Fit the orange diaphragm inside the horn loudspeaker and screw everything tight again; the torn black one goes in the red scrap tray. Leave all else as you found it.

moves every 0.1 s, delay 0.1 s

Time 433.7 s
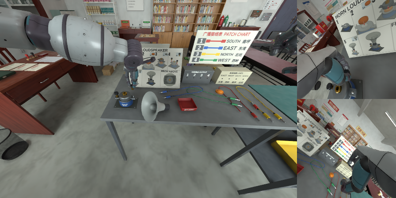C541 R615531335519591538503461592040t522517645i522599647m509554593e666553215 L475588391498600498537499407013t523459653i531425654m505425654e385503318

L497510516501543497500e470518484
L497514509501539497500e475519487
L498517505500537497500e480518490
L499517503500534498500e486518494
L499517501500530498500e491517497
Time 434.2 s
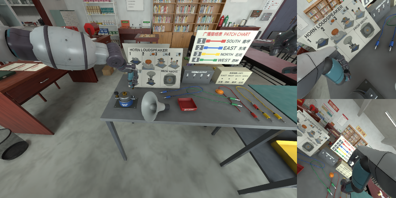C541 R615531335519591538503461592040t522517645i522599647m509554593e666553215 L474594398498600499460499408013t523459653i531425654m505425654e371511311

L499516501500528498500e494517499
Re500500500 L499515501500527498500
L500514501500527498500
L500513500499522499500
L500513500499514499500
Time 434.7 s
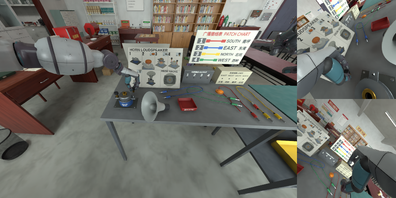C541 R615531335519591538503461592040t522517645i522599647m509554593e666553215 L473602399499600501419500442014t523459653i531425654m505425654e369521312

L501510501500507499500
L500509500
L500506499
L500502500
hold
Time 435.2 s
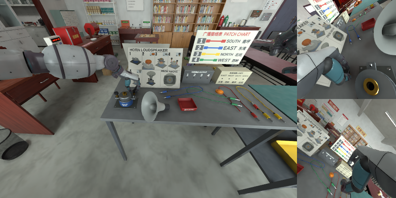C541 R615531335519591538503461592040t522517645i522599647m509554593e666553215 L474607399500600500412500453013t523459653i531425654m505425653e369527313

hold
Lt501480493i499514495m501507497
Lt500495499i500503499m500502499
Lt500501500i500499500m500499500
hold
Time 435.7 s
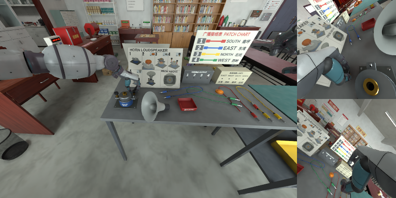C541 R615531335519591538503461592040t522517645i522599647m509554593e666553215 L474607399500600500412500453015t523461653i531424654m505425654e369527313

Li500499500m500499500
Lt500500499i500499500m500499500
Lt500503500i500496500m500496500
Lt500508500i499492500m500491500
L500501500t499508500i499492500m501491500
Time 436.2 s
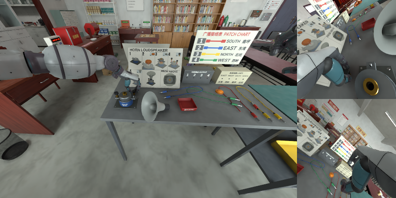C541 R615531335519591538503461592040t522517645i522599647m509554593e666553215 L473608399500600500412500453022t523463653i531421654m505421654e369527313

Lt499504500i499497500m501496501
L500499500
L500496500
L500492500500504500500
L500490500500514500500
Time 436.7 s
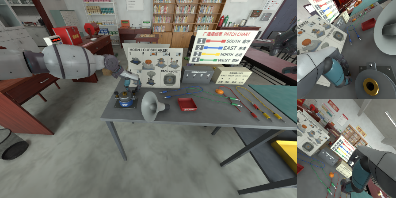C541 R615531335519591538503461592040t522517645i522599647m509554593e666553215 L474607399500600500411500454033t522469653i530416654m506415655e369527313

L499490500499525500500i500499500e509511508
L498488499499534500500e515514513
L498483499499539500500e520511515
L493476494499544500500e524505517
L488467489499550500500e528496518
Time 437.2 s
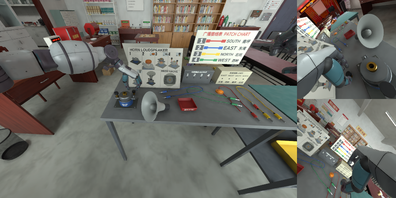C541 R615531335519591537503461592040t522517645i522599647m509554593e666553215 L472600398500600500400500508033t522469653i530415654m506415655e375532317

L483467484499553500500e528494517
L480471481499554501500e529493518
L476479478499555502500e523493513
L473486475498555502500e516491508
L471494473498550502500e506488502
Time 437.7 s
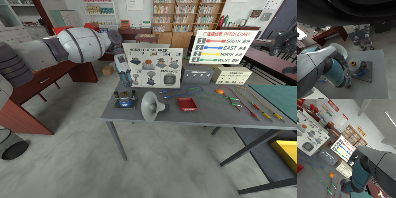C541 R615531335519591537503461592040t522517645i522599647m509554593e666553215 L461585388502600502451499587033t522469653i530415654m506415655e386530324

Re500497499 L473497475499545502500e501476498
Re500499500 L478499479499539502500e501465496
L483500484499534503500e505461496
L490502491499532502500e510467499
L496505496499532502500e512480502
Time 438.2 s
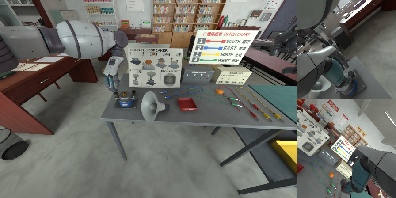C541 R615531335519591538503461592040t522517645i522599647m509554593e666553215 L449584377501600500524499597033t522469653i530415654m506415655e387517323

L499506499500527501500e509491503
L500504500500519501500
L500502500500510501500
L500501500500504501500
hold
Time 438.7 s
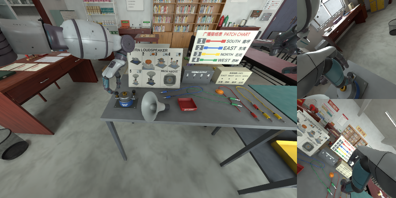C541 R615531335519591538503461592040t522517645i522599647m509554593e666553215 L449586377500600499557500582033t522469653i530415654m506415655e390512323

hold
hold
L499508500t499498500i500502500m500502500
L499516500t500494499i500504499m500502499
L499518500t500499500i500501500m500501500
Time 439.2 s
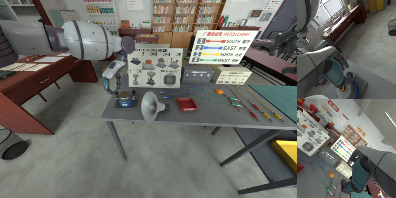C541 R615531335519591538503461592040t522517645i522599647m509554593e666553215 L449589377500600500557501582031t521468653i530416654m506416655e390512324

L500513500t500496500i500502500m500502500
L500507500t501489498i500507499m500504499
L500502500501500500500t500499500i500501500m500501500
Lt500504500i500498500m500499500
Lt499503501i500498501m500500501
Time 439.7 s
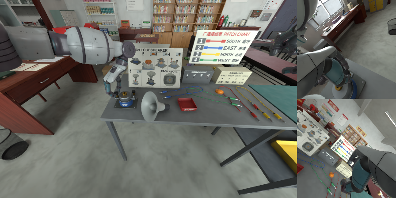C541 R615531335519591538503461592040t522517645i522599647m509554593e666553215 L449593377500600500557500582022t522463653i530421654m506419654e390515324

Li500503501m500504501
Lt500501500m500505500
Li500505500m500506500
Li500506500m500506500
Li500506500m500505500
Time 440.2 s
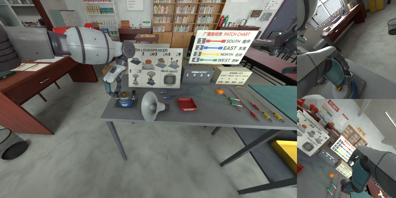C541 R615531335519591538503461592040t522517645i522599647m509554593e666553215 L449593377500600500557500582022t521467653i530423655m506424655e390515324

Lt500499500i500501499m500501499
Lt501490498i500506497m500503498
Lt502477493i500514494m500507496
Lt504465487i499523490m501512494
Lt504464486i499525490m501514494
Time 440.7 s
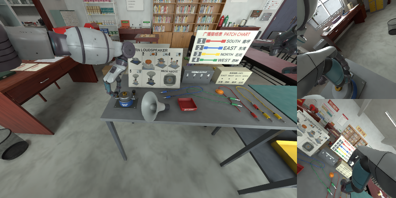C541 R615531335519591538503461592040t522517645i522599647m509554593e666553215 L449593377500600500557500582015t522463652i530427654m506426654e390515324

Lt504467487i499523490m501513494
Lt503473491i500519493m500511496
Lt503475492i499517494m500509496
hold
L500500500500496500500e501497500
L500500499500478500500e495501497
L499500499500458500500e490506496
L499500499500448499500t503473491i499519492m501510496
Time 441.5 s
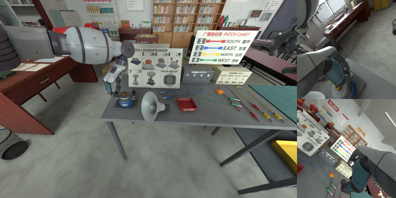C541 R615531335519591538503461592040t522517645i522599647m509554593e666553215 L449593377499600500546500589014t522462652i530427654m505427654e389515324

L499500499500446499500t503469488i499521491m501511495e473506485
L499500499500446499500t504466486i499523489m501512494
L499500499500446499500t505464485i498524489m501513494e462505475
L500500499500446499500e459503470
L500500498500446499500i497522490m502514494e457501465
